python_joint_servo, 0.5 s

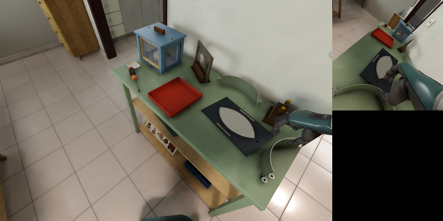R joints 60 115 -77 117 120 -39 -41, 345 -428 118, 1 1 -100, 88 48 2, 33, tips 15 23 124, 24 70 125, 6 71 125, -10 40 66, -22 39 59. Torso joints 627. Base. Camera 127 -12 563, 63 -4 -77, -8 -100 0
arm.servo_j([1.041, 2.010, -1.345, 2.039, 2.094, -0.680, -0.723])
arm.gripper.move(0.033)
arm.move_thumb(0.015, 0.023, 0.124)
arm.move_index(0.024, 0.070, 0.125)
arm.move_middle(0.006, 0.071, 0.125)
arm.move_ring(-0.010, 0.040, 0.066)
arm.move_little(-0.022, 0.039, 0.059)
torso.move(0.627)
base.move(0.000, 0.000, 0.000)

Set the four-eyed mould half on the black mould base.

arm.servo_j([1.035, 1.979, -1.413, 2.019, 2.091, -0.627, -0.780])
arm.gripper.move(0.031)
arm.move_thumb(0.015, 0.024, 0.124)
arm.move_middle(0.006, 0.070, 0.125)
arm.move_ring(-0.010, 0.041, 0.066)
arm.move_little(-0.021, 0.039, 0.059)
